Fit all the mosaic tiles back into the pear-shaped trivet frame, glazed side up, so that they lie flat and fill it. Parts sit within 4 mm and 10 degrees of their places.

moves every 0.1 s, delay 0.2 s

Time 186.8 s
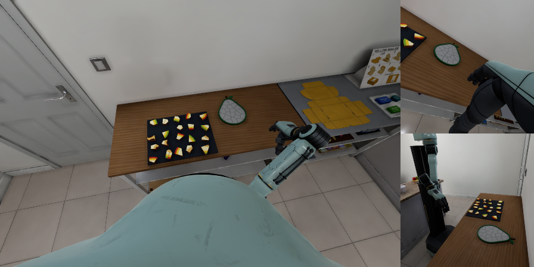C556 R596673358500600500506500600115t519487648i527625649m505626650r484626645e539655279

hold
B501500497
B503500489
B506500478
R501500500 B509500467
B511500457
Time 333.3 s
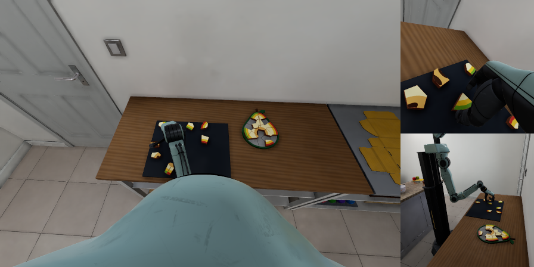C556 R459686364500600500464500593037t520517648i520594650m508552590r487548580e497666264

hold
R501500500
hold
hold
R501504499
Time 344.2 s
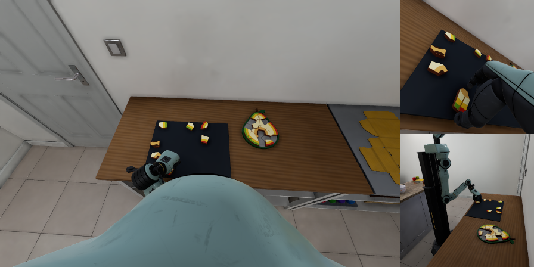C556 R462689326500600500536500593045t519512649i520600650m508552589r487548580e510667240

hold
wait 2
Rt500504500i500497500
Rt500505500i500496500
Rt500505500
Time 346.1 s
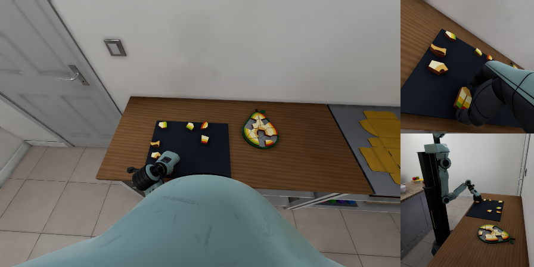C556 R462688326500600500536500593034t519520648i519593650m508552582r487548573e510667241

R523490514500498500500m500500497r500501497
R532494519500497500500
R537497522500497500500m500501498r500501498
R538499522500497500500
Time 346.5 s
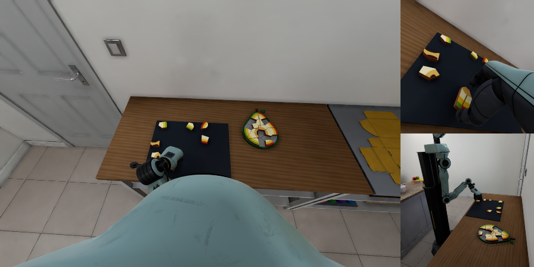C556 R469683331500600500534500594034t519520649i519593650m508553578r487549570e508667240

R538499522501497499500m500501499r500502499
R539500521501497499500
R541500520501497500500
R542500519501497500500
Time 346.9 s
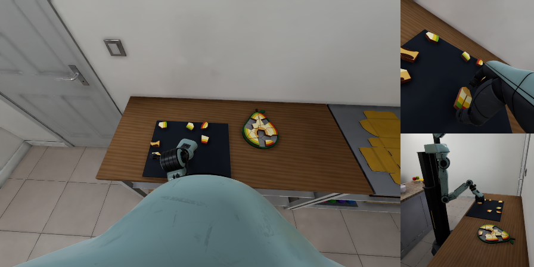C556 R488683341500600499529501596035t519520649i519593650m508554576r487551568e504667239

R542500519501497499500
R544500519501497499500
R546500518500497499500
R548500517500497499500
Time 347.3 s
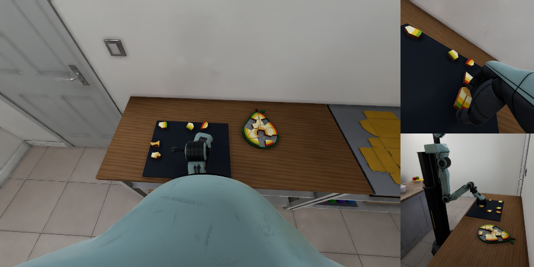C556 R504683349499600500525500597035t519520649i519593650m508554576r487552568e501668245

R552500516501497499500
R555499516501496499500
R557499515500496499500
R559500514500496499500
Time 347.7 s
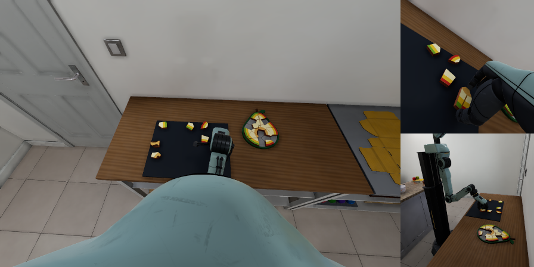C556 R526683357499600500519500598035t519520649i519593650m508554576r487552568e504667256

R559500512500496500500
R557499510500495500500
R556499508501495499500
R554500507501496499500
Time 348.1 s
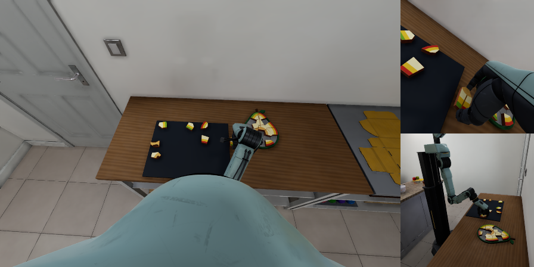C556 R552683363499600499512501599035t519520649i519593650m508554576r487552568e515665269

R552500506500496499500
R548501506500496499500
R539504505500497499500
R529506503500498499500
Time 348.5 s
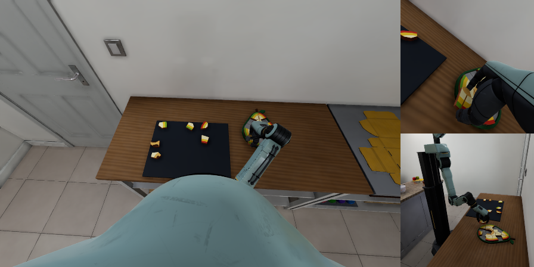C556 R575683366499600500505500600035t519520649i519593650m508554576r487552568e529660278

R518507502500498499500
R510507501
R504504501
R501501500
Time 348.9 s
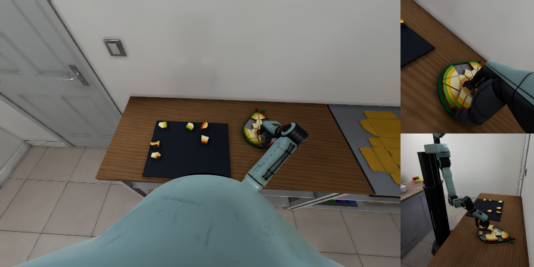C556 R587686367500600499501501600035t519520649i519593650m508554576r487552568e534657280

hold
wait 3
R499500500
hold
hold
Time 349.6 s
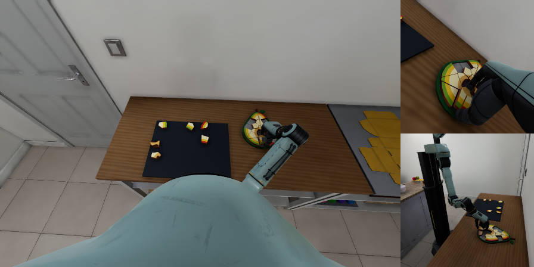C556 R588687367500600500501500600035t519520649i519593650m508554576r487552568e534657280

R500500501
R500501501
R500503500
R500504500
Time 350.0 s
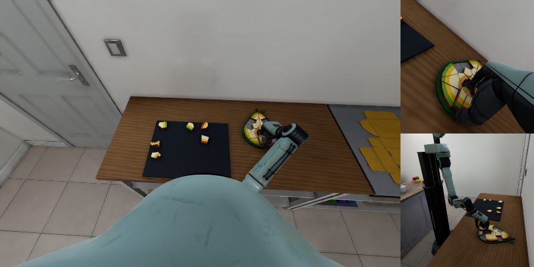C556 R587687368500600500501500600035t519520649i519593650m508554576r487552568e534657280

R500505501
R500505502498500500500
R500505501497500500500
R500505501497500500500
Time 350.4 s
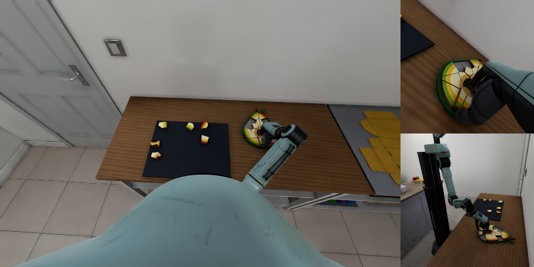C556 R587689368500600498501502600035t519520649i519593650m508554576r487552568e534657281

R500504500497500500500
R500501500498501500500
hold
hold
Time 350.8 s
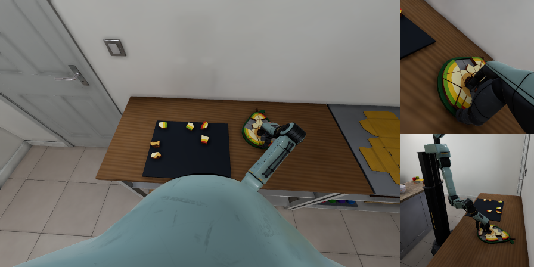C556 R588691368500600494502506600035t519520649i519593650m508554576r487552568e534656282

R500500499t500510499i501490499
R500500498t500503500i500497500
Rt500499500i500501500
hold
Rt500499500i500501500
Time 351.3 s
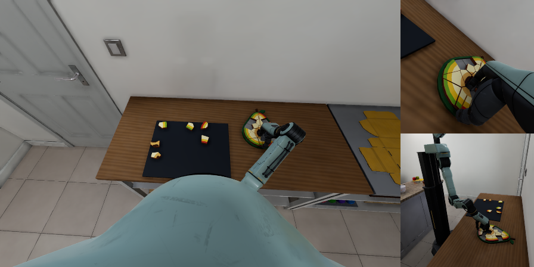C556 R588691368500600494502506600036t519519649i519593650m508554576r487552568e534656282

R500499500
R500496500t500497500i500503500
R500493500t500496500i500504500
R499489500500499500500i500502500m500499503r500499503
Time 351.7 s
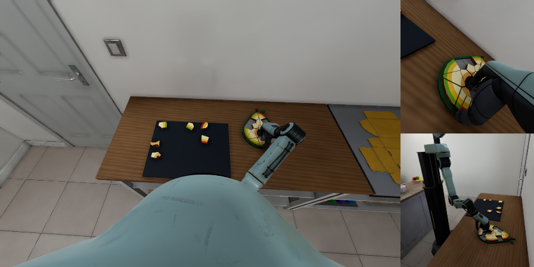C556 R588690367500600494502506600039t519517649i519595650m508554576r487552568e534656282

R496485499t500499500m500500507r500499506
R488485498500497500500m500500507r500499506
R478488497500495500500m500500507r500499506
R465493495500493501500m500499506r500498505
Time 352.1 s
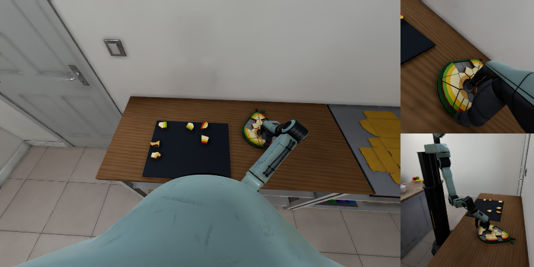C556 R585684367500600494500506600042t519514649i519597650m508553582r487550573e534656282

R454498493500490501500t501500500m500499505r500498505
R446500492500488501500m500500503
R441500491500487501500m500500502
R438500490500486502500
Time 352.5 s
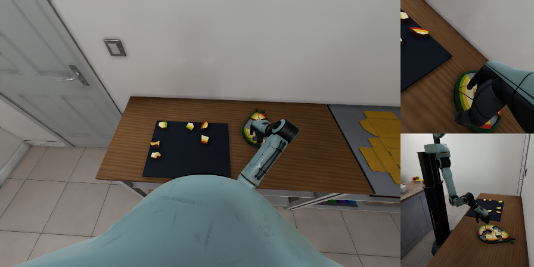C556 R567683364501600495486505599042t519514649i519597650m508552589r487548579e526660278

R438500490501486502500
R439500490501487501500
R438501491500487501500
R437501491500486502500
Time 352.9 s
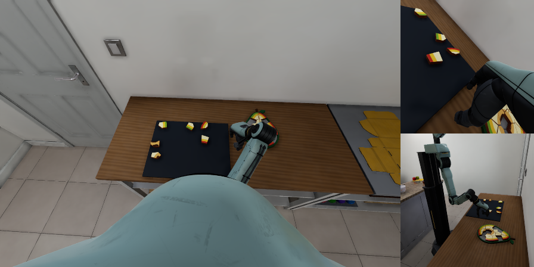C556 R540682360501600496466504594042t520514649i519597650m508552590r487548580e515664270

R438500491500486502500
R438500491501486502500
R438500490501486502500
R438500490501486502500
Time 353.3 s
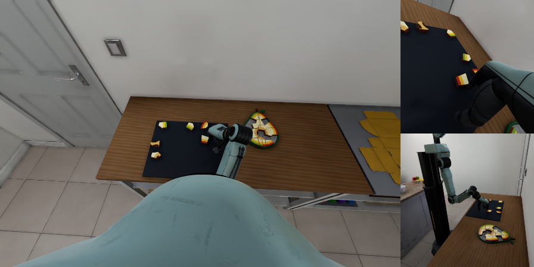C556 R513683355501600497447503585042t520514649i519597650m508552590r487548580e507666263

R438500491501487501500
R438501491500487501500
R438501491500486502500
R438500491501486502500
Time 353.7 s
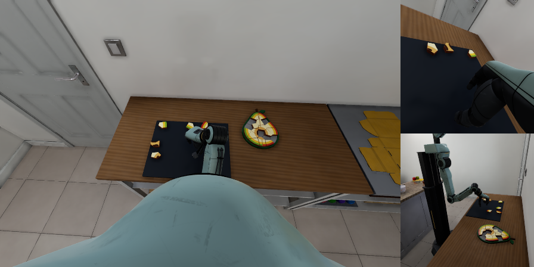C556 R486683351502600498431503573042t520514649i519597650m508552590r487548580e503667259

R438500491501486502500
R438501491501486502500
R440502491501487501500
R448502493500489501500
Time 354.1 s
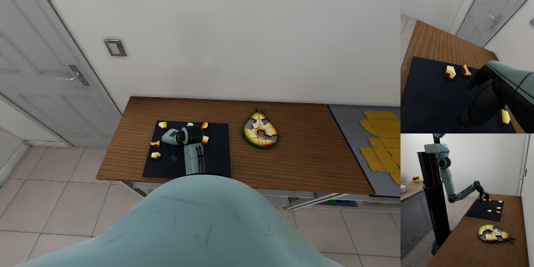C556 R459683346501600499418501557042t520514649i519597650m508552590r487548580e500667260

R459504495500491502500
R472506496500494502500
R484506498501497501500
R493504499
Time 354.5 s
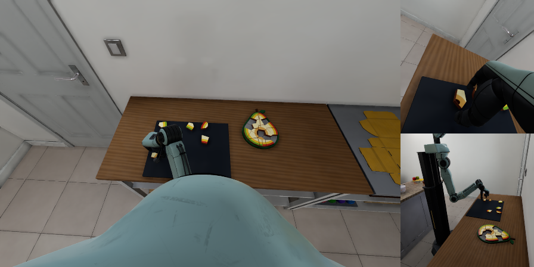C556 R440685343501600500410501544042t520514649i519597650m508552590r487548580e496666263

R498502500500499501500
hold
hold
R500504500t500501500i501498500
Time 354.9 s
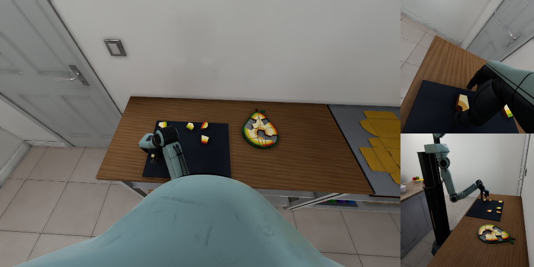C556 R439686343500600500410500543042t520514649i519597650m508552590r487548580e496666263

R500508500500501500500t500505500i501495500
R500510500i500495500
R500509500t500505500i500496500
R500507500t500500499i500499500
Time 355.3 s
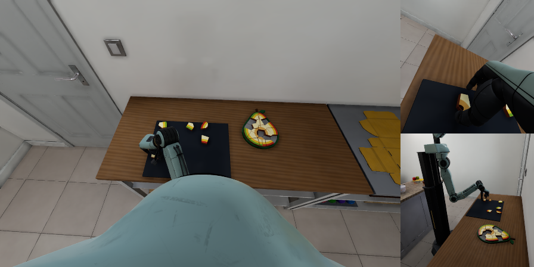C556 R439689343500600500410500544036t520518649i520593650m508552590r487548580e497667261

R500505499t500504499i500495499m500500499r500500499
R500503499t500501500i500499500m500501500r500501500
Rt500502500i500498500m500501500
Rt500506500i500494500m500500498r500500499
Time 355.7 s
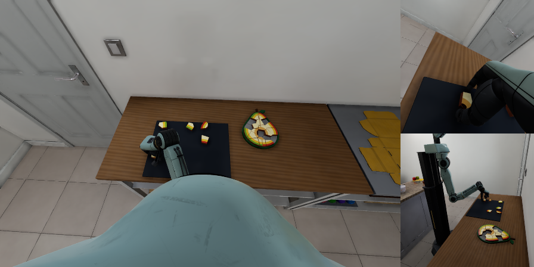C556 R439691343500600500410500544031t520521648i520590649m508552589r487548579e497667260

Rt500501500i500501500m500499500r500499500
Ri499500500
Rt500502500i500498500m500500502r500500501
Rt500504500
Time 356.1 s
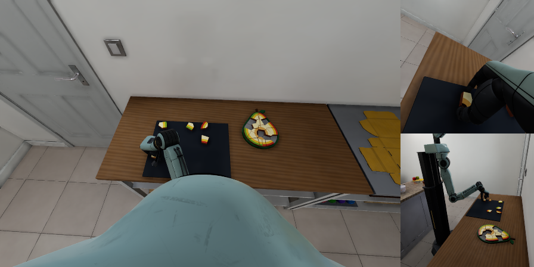C556 R439691343500600500410500544029t520523648i519589650m508552589r487548579e497667260

Ri500496500
Rt500504500i500496500
Ri500496500
Rt500499500i500499500
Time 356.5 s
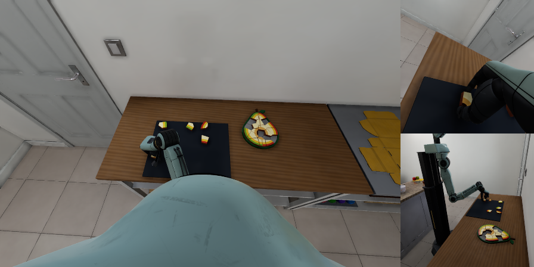C556 R439691343500600500410500544023t520527649i520585650m508552590r487548580e497667260

Rt500504499i501496499m500500499r500500499
Rt500509498i501491498m500499496r500500496
Rt501513498i502489498
Ri501489498m500500496r500500496
R500497500t501512498i501489498m500500496r500500497
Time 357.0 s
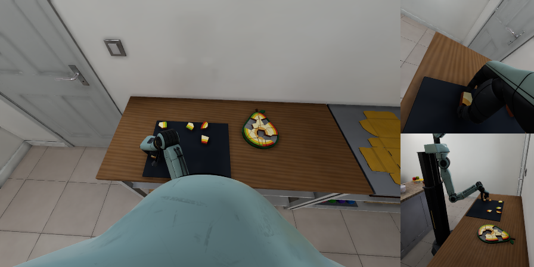C556 R439691343500600500410500544021t520528648i520583650m508552587r487548577e497667260

R500493500i501488498m500500496r500500497
R501488501m500500496r500500497
R503485502500502500500m500500496r500501497
R510485505500507500500
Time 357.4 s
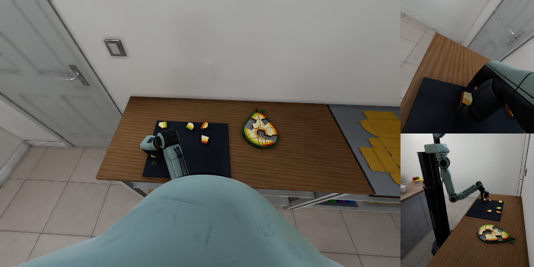C556 R439688343500600500410500544020t520529648i520583650m508552582r487548573e497667261

R519488509500513500500m500500497r500501497
R530492514500520500500
R540496519500526500500m500501498r500501498
R549499523500531500500
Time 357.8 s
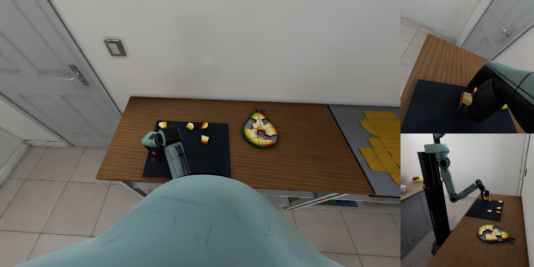C556 R447683347500600500420500561020t520529648i520583650m508552578r487550569e498667261

R556500525500534499500i502488497m500502499r499502499
R559500525500535499500
R561501524500536499500
R563501523500536499500
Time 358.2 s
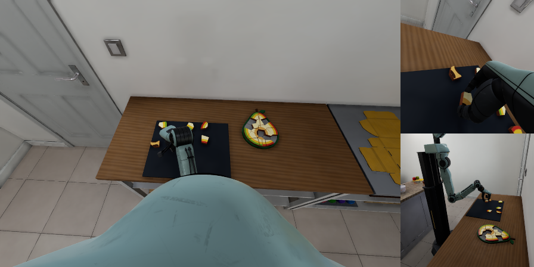C556 R470682358499600499459500591021t520529648i520583650m508554576r486552568e500667258

R565500521500536498500
R566500519500536498500
R567500518501536498500
R567500515500536498500
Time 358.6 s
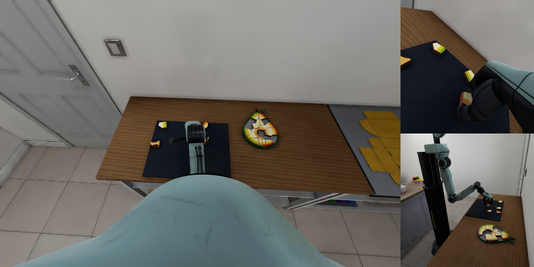C556 R498683367499600499512501599021t520529648i520583650m508554576r486552568e501667262

R567500513500536499500
R566500511500536499500
R566500508500536498500
R565500506500536498500
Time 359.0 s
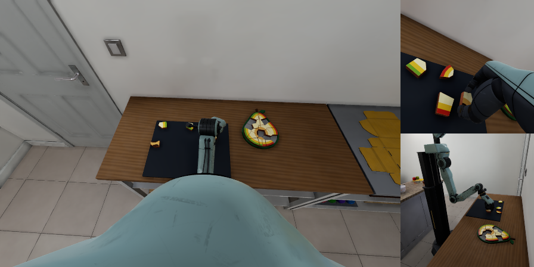C556 R527683373498600500562501579021t520529648i520583650m508554576r486552568e504665271

R563500505500536498500
R561499504500536498500
R560499502499536499500
R558500501499536499500
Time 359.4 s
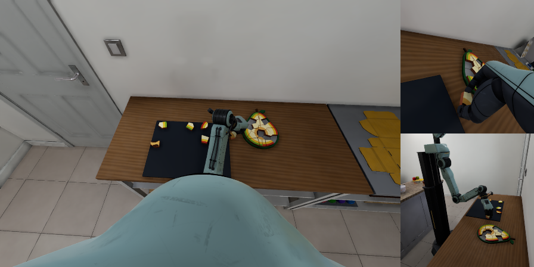C556 R555683376499600501593501536021t520529648i520583650m508554576r486552568e510661284

R556500500499535499500
R553500499500534499500
R550500499500533499500
R542503499499529499500
